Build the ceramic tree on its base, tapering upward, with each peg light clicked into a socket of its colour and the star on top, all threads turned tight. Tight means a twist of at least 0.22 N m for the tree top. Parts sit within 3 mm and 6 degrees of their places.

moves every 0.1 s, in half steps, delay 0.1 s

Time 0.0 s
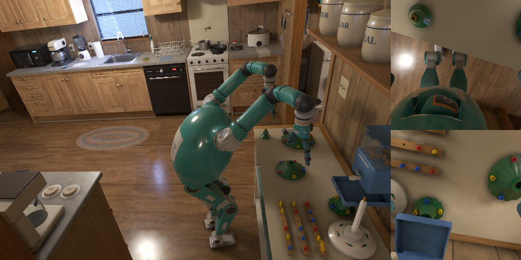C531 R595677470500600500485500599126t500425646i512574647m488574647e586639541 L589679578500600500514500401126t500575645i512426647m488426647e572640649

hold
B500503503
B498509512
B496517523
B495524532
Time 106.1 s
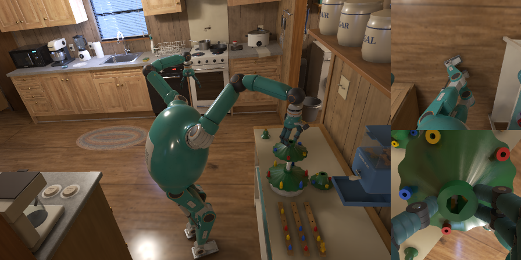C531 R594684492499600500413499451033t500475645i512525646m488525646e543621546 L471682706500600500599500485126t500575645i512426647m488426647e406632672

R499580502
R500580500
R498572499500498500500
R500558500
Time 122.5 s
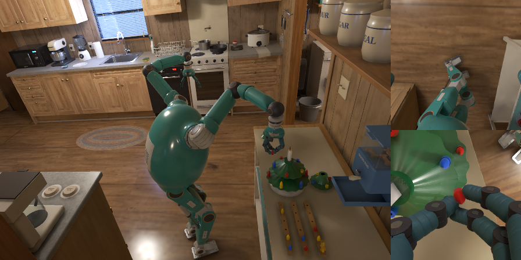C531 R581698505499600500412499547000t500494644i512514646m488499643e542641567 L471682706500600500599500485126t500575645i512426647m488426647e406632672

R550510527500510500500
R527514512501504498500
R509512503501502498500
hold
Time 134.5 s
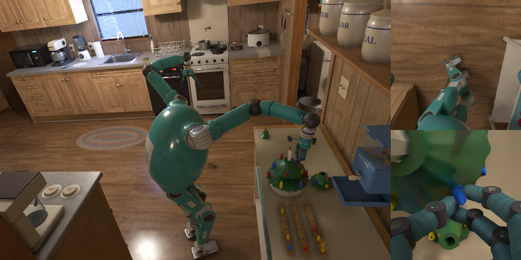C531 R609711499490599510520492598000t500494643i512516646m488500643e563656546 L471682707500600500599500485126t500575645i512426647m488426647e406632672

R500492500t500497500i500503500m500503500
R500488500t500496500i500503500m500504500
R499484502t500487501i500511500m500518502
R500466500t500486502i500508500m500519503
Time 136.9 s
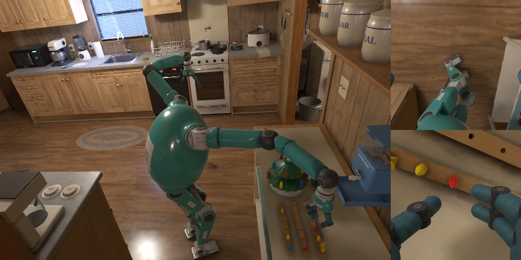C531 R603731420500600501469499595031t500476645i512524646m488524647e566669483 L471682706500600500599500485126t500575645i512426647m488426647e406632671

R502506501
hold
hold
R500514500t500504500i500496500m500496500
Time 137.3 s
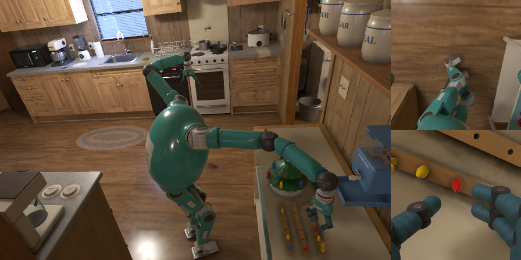C531 R603733419500600501469499595031t500476645i512524646m488524647e566669483 L471682706500600500599500485126t500575645i512426647m488426647e406632672

R500528500500498500500t500505500m500495500
R500534500t500505500i500496500m500495500
R500528500t500505500i500496500m500495500
R499518502t500505500i500496500m500495500
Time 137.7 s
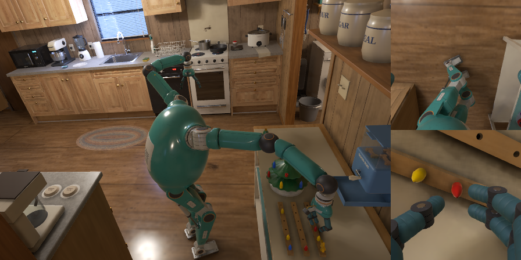C531 R603738419500600501468499595021t500481645i512520646m488519647e566673483 L471682706500600500599500485126t500575645i512426647m488426647e406632672

R500512500t500505500i500496500m500495500
Rt500505500i500496500m500495500
Rt500505500i500496500m500495500
R501500498t500505500i500496500m500495500
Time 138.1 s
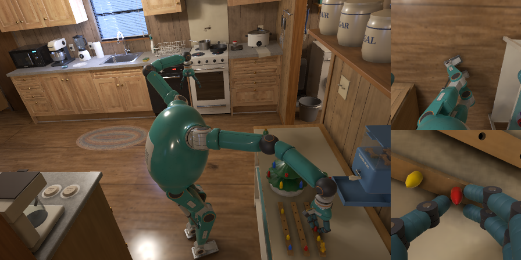C531 R603740420500600501468499595010t500487645i512515646m488513647e566674483 L471682706500600500599500485126t500575645i512426647m488426647e406632672

Rt500505500i500495500m500495500
R501500498t500499500i500501500m500495500
Rt500499500m500495500
Rt500506497i500494498m500497498
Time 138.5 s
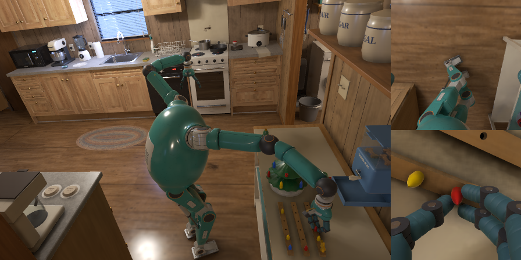C531 R603740419500600501468499595005t500489646i512514647m488508647e566674483 L471682706500600500599500485126t500575645i512426647m488426647e406632672

R500498500t500517493i500486495m500491495
R500490500t500524487i500479492m500485492
R499476502500502500500t500523486i500477489m500485492
R498454506500506500500t500521487i500475488
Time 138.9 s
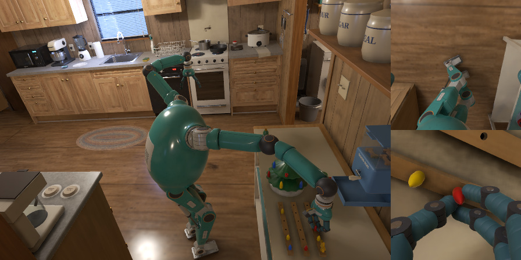C531 R603738419500600501468499595000t500495644i512515647m488500643e566672483 L471682706500600500599500485126t500575645i512426647m488426647e406632672

R494436515500512500500t500520488m500489494
R489434541500522500500
R483440568499528502500e518450584
R480446582499528502500e515452597
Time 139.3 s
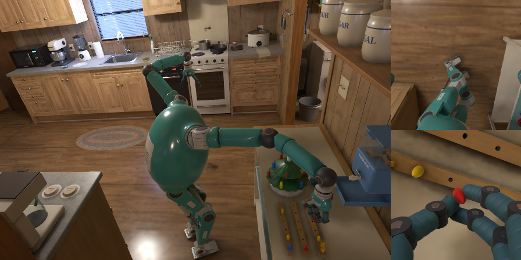C531 R601726425500600501480499598000t500495644i512515647m488500643e569663494 L471682706500600500599500485126t500575645i512426647m488426647e406632672

R477450585500528500500e509460597
R477454585502528501500e502466592
R477454585501528503500e494466590
R477454585501528503500
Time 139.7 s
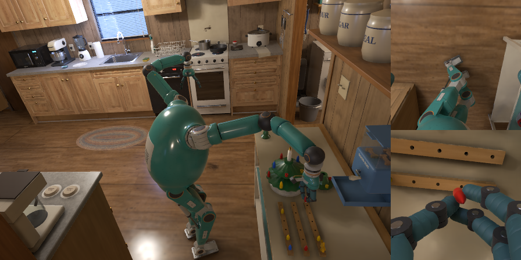C531 R596714446500600500503500600000t500495644i512515647m488500643e569655515 L471682706500600500599500485126t500575645i512426647m488426647e406632672

R479452586502528501500
R477454585501528503500t500519489i500474487
R477454585501528503500
R480460578500526500500
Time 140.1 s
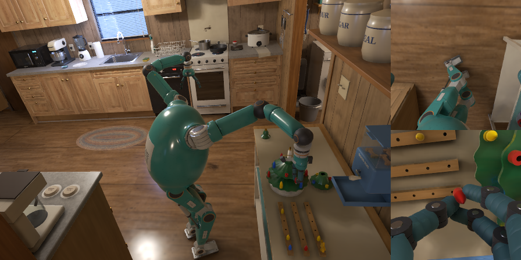C531 R591704462500600500522500598000t500495644i512515647m488500643e565650534 L471682706500600500599500485126t500575645i512426647m488426647e406632672

R482468566500522500500
R488486545501514503500
R494502523501508503500
R499508508502504501500
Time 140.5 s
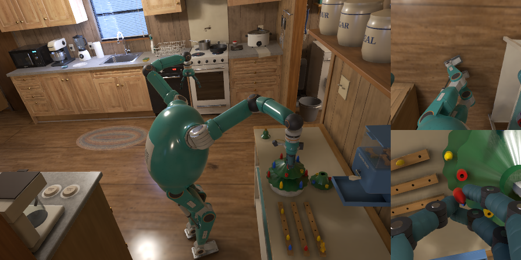C531 R588700475499600500536500593000t500495644i512515647m488500643e561649544 L471682706500600500599500485126t500575645i512426647m488426647e406632672

hold
R500500500
hold
hold
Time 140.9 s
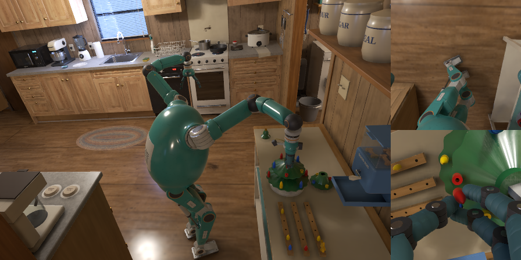C531 R588700475500600501537500593000t500495644i512515647m488500643e561649544 L471682706500600500599500485126t500575645i512426647m488426647e406632672

R500504500504500501500
R501508498508500501500t500518490i500473486
R500516496516500502500
R500522494521500501500
R500528496519498501500
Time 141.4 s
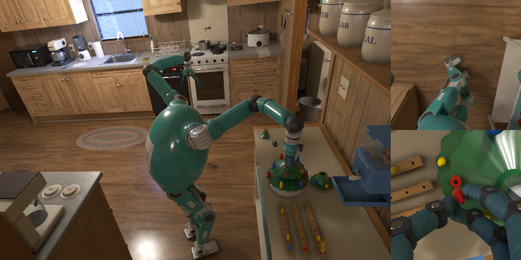C531 R588703475498599511537490592000t500494644i512514647m488499643e563648538 L471682706500600500599500485126t500575645i512426647m488426647e406632672

R501532498511500500500
R500530500504500500500
R500524500
R501522498
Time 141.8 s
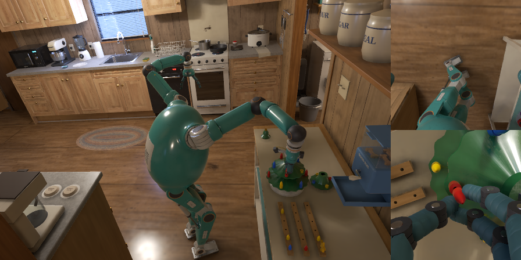C531 R588709475498599517536485592000t500494644i512514647m488499643e565650535 L471682706500600500599500485126t500575645i512426647m488426647e406632672

R500524500
R500526500
R500526500
R500522500
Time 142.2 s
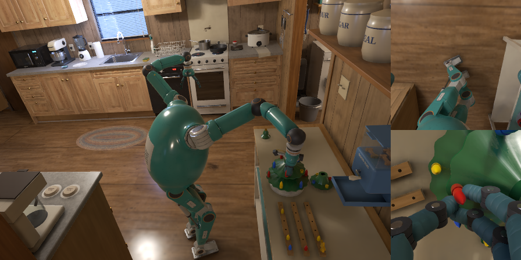C531 R588711475499599517536485592000t500495643i512515646m488499643e565652535 L471682707500600500599500485126t500575645i512426647m488426647e406632672

Rt500521487i500476490
hold
hold
R502510501t500515492i500481494m500492496
R502502501t500505498i500493499m500497499
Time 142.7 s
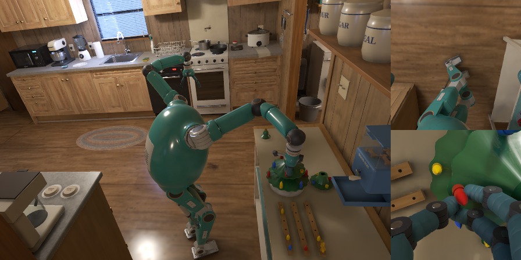C531 R587711474499599517536485592000t500496643i512516647m488500643e565652535 L471682707500600500599500485126t500575645i512426647m488426647e406632672

R500498500t500499500i500501500m500501500
R499494502t500498500i500502500m500502500
R499486502t500497499i500503499m500503499
R500478500t500496500i500503500m500504500
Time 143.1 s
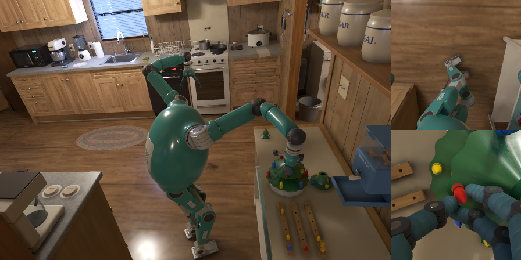C531 R588710475498599517536485592000t500493644i512518647m488502643e565651535 L471682706500600500599500485126t500575645i512426647m488426647e406632672

R500460496497506501500t500486501i500511499m500518502e493476497
R495454490495514502500t500486502i500508500m500518503e493476497
R486486469493522502500t500488502i500503500m500515503e504498484
R478530445490530503500i500498500m500508502e516526474
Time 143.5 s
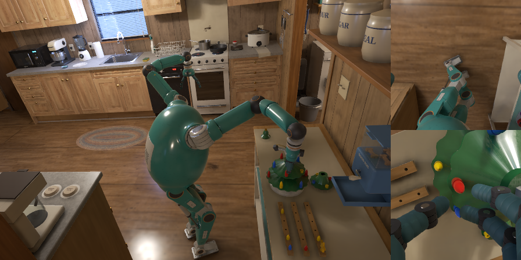C531 R586703471499599514545488589027t500479645i512526647m488519646e564648534 L471682707500600500599500485126t500575645i512426647m488426647e405632672

R473558430490534503500m500504501e521540465
R468568426490534503500e522544459
R468570426489532502500t500499500m500502500e519544456
R469570429489532502500m500501500
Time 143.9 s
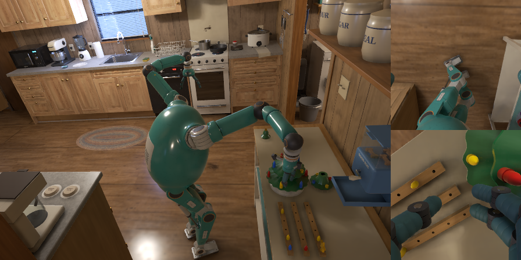C531 R581715458499600508564495577030t500476646i512524647m488522647e569657525 L472682706500600500599500485126t500575645i512426647m488426647e405632672

R472568436491528501500
R477564447492524499500
R487550467494514500500
R494534487497506501500
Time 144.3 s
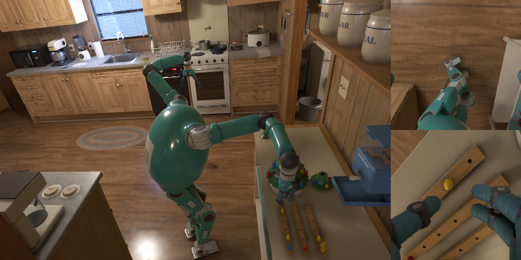C531 R575729445500600501578499563031t500476646i512524647m488523647e571666518 L471682706500600500599500485126t500575645i512426647m488426647e405632672

R499516497
R500506500498500499500
hold
hold
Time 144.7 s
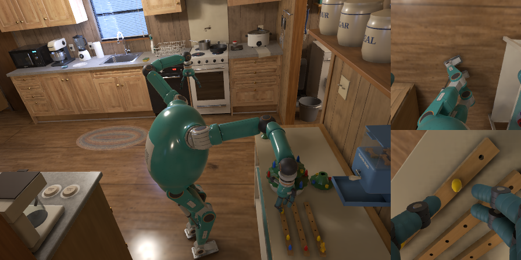C531 R575732444499600500578500562031t500476646i512524647m488523647e571667517 L471682706500600500599500485126t500575645i512426647m488426647e405632672

R500514500t500504500i500496500m500496500
R500528500t500505500i500495500m500495500
R500532500t500505500i500495500m500495500
R502528501t500505500i500495500m500495500
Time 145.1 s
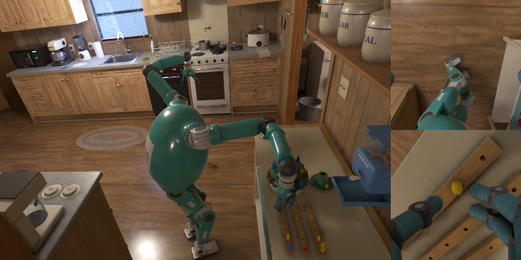C531 R575736444499600500578500562024t500479646i512520647m488520647e572670517 L471682706500600500599500485126t500575645i512426647m488426647e405632672

R500520500t500505500i500495500m500495500
R500512500t500505500i500495500m500495500
Rt500505500i500495500m500495500
R500502500t500505500i500495500m500495500
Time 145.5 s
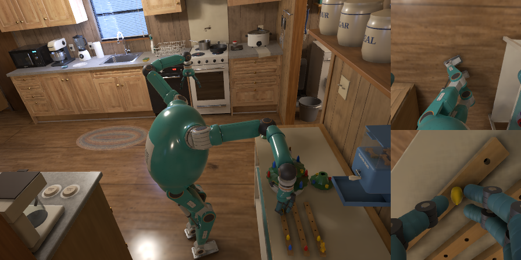C531 R575740444499600500578500562012t500485646i512515647m488514647e572671517 L471682706500600500599500485126t500575645i512426647m488426647e405632672

R498500499t500505500i500495500m500495500
Rt500501500i500499500m500495500
R499500497t500499500m500495500
R499500497t500502499i500498499m500499499
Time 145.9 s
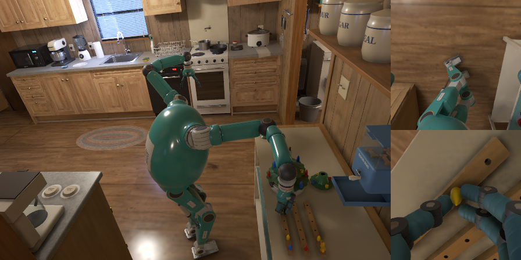C531 R575740444500600500578500562006t500488646i512513647m488508647e572671517 L471682706500600500599500485126t500575645i512426647m488426647e405632672

Rt500512495i500490496m500494496
R498498499t500519491i500484494m500489494
R500490500t500512495i500488495m500494497
R502476501t500509496i500487495
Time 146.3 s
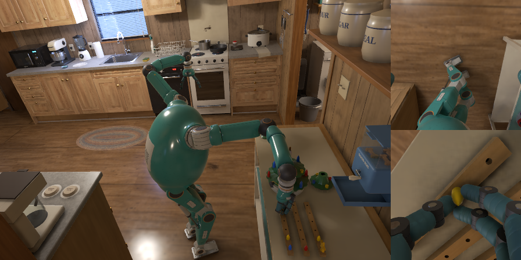C531 R574740443499600500578500562000t500493644i512513647m488501643e572671517 L471682706500600500599500485126t500575645i512426647m488426647e405632672

R505452504500506500500i500485494
R510434512500512500500t500509496m500497500
R527430531502518501500t500510495m500497499
R545434551502524501500i500484493
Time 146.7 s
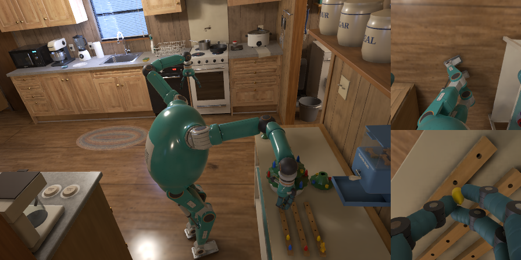C531 R576728445500600500582500557000t500492645i512513647m488501644e571664520 L471682706500600500599500485126t500575645i512426647m488426647e405632672

R554440561500526500500t500511495i500483493m500496498
R557442564500524500500
R555446563500524500500t500512494m500496498
R555446563500526500500t500513494i500482493m500495498
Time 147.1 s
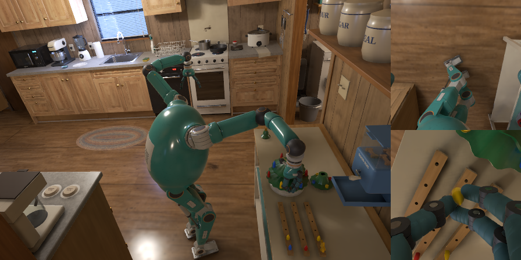C531 R588715459499600500591500542000t500492645i512513647m488501643e568660531 L471682706500600500599500485126t500575645i512426647m488426647e405632672

R555444563500526500500i500482492
R555444563500524500500i500481492
R551452557503522499500t500514493m500494497
R543460550503520499500t500515493i500480491
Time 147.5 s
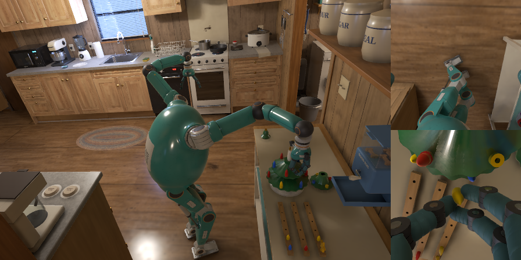C531 R600703472499600500597501524000t500492645i512513647m488500643e566656537 L471682706500600500599500485126t500575645i512426647m488426647e405632672

R532480535500514500500t500516491i500479490m500493496
R518498520500508500500t500517491
R508506507i500478490m500493496
Rt500517491m500493496
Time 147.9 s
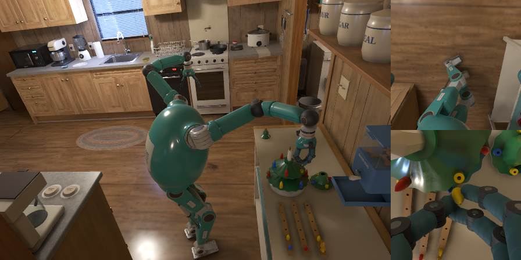C531 R606700479499600500599501515000t500493644i512513647m488499643e565656539 L471682706500600500599500485126t500575645i512426647m488426647e405632672

Ri500477489m500492496
Rt500518491
Rt500518490i500476488
Rt500519490m500492495
R500502500501500498500t500519489i500475488m500491495
R498508499502500494500t500520489
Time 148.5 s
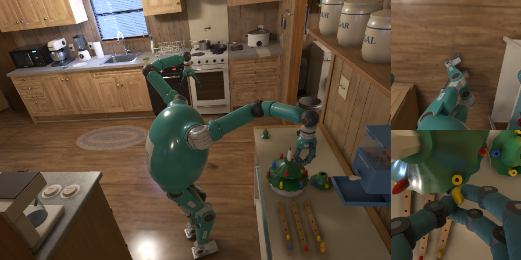C531 R606700479500600501599500515000t500493644i512513647m488499643e565656539 L471682706500600500599500485126t500575645i512426647m488426647e405632672

R498516499505500491500i500474487m500491495
R498526499508500490500
R498530499508500490500
R498530499
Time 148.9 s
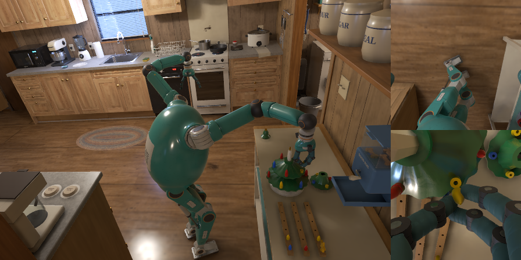C531 R605705479506600506599493515000t500493644i512513647m488499643e565657539 L471682706500600500599500485126t500575645i512426647m488426647e405632672

R500526500
R500524500
R500520500e501506503
R500522500e501506503
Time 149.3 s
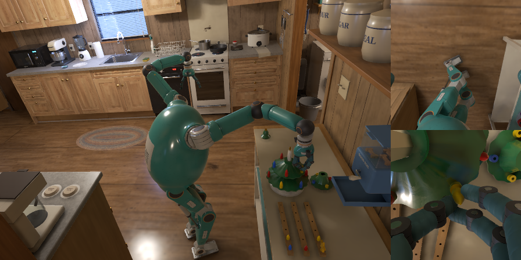C531 R605709479507600506599492515000t500493644i512513647m488499643e565658540 L471682706500600500599500485126t500575645i512426647m488426647e406632672

R500524500e500510504
R500524500t500520489i500473486m500490495
R500524500
Rt500522487i500476489
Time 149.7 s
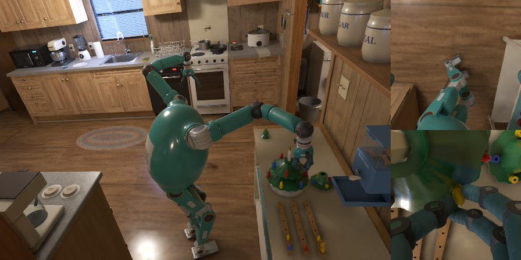C531 R605711479508599506599491515000t500494644i512514647m488498643e565659540 L471682707500600500599500485126t500575645i512426647m488426647e406632672

hold
hold
R502508501
R500500500
R502500501499496502500
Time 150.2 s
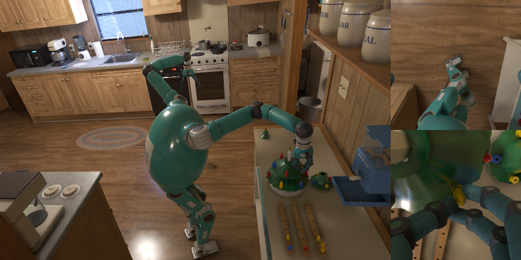C531 R605711479507600506599492515000t500494643i512514647m488498643e565659540 L471682706500600500599500485126t500575645i512426647m488426647e406632672

R503500503
R501500503500496500500
R502502501
hold
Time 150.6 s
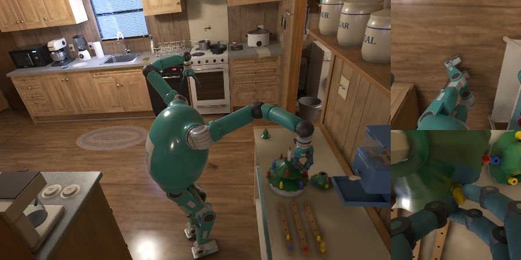C531 R605711479507600506598492517000t500494644i512514647m488498643e565659540 L471682706500600500599500485126t500575645i512426647m488426647e405632672

hold
R500498500t500517491i500481493m500493496
R500494500t500506497i500493498m500497499
R500490500t500499500i500501500m500501500
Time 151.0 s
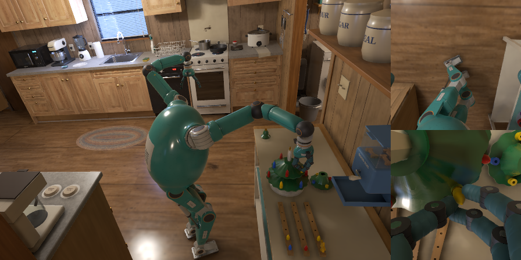C531 R605710479507600507598492517000t500493644i512514648m488499643e565658540 L471682706500600500599500485126t500575645i512426647m488426647e406632672

R500486500t500498500i500502500m500502500
R500470500498498499500t500498500i500503500m500503500
R502456501497492501500t500497499i500504499m500504500
R506460502497480501500t500487500i500511499m500518502
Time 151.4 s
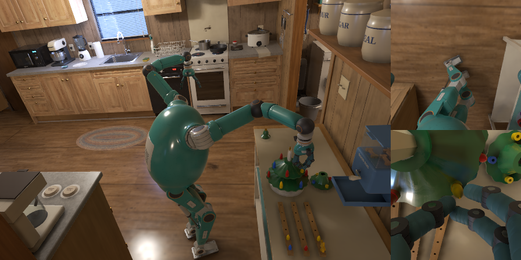C531 R606703480507600506597492522004t500489644i512518647m488503643e565655540 L471682706500600500599500485126t500575645i512426647m488426647e405632672

R511476504497470501500t500479501i500517499m500525503
R519490505496466500500t500477502i500519500m500529503
R527504508496464500500t500484501i500511500m500521502
R533516510497464501500t500491500
